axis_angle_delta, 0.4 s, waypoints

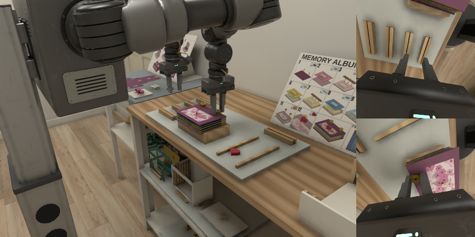R 506 -78 109, 0 0 -100, -99 14 0, 23. L 478 172 133, 0 0 -100, -100 -1 0, 36. Base. Camera -115 -812 512, 47 78 -41, 84 -54 -5

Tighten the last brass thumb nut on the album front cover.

right position: 0.0 0.1 0.0; rotation: 0.00 0.00 -1.00 47.8; gripper: 0.0
left position: 0.1 0.1 0.0
base: 0.0 0.0 0.0
